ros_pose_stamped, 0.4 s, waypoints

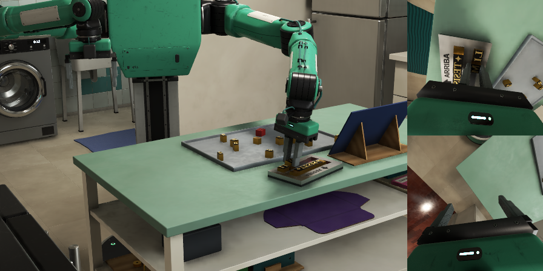R 574 -199 1100, 0 0 -100, 0 100 0, 110. L 764 326 903, -12 -9 -99, -79 -60 15, 20. Base. Camera 2295 -88 1450, -95 11 -29, 12 99 -2
right_pose: {position: {x: 0.5737, y: -0.1992, z: 1.0998}, orientation: {x: 0.000, y: -1.000, z: 0.000, w: 0.001}}
right_gripper: {position: 0.1100}
left_pose: {position: {x: 0.7637, y: 0.3255, z: 0.9029}, orientation: {x: 0.893, y: -0.444, z: -0.032, w: 0.067}}
left_gripper: {position: 0.0201}
base: {forward: 0.0000, left: 0.0000, turn_left: 0.000}

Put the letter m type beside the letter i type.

right_pose: {position: {x: 0.5737, y: -0.1996, z: 1.0996}, orientation: {x: 0.000, y: -1.000, z: 0.001, w: 0.001}}
left_pose: {position: {x: 0.7635, y: 0.3251, z: 0.8977}, orientation: {x: 0.895, y: -0.445, z: -0.015, w: 0.034}}
left_gripper: {position: 0.0000}
base: {forward: 0.0000, left: 0.0001, turn_left: 0.000}
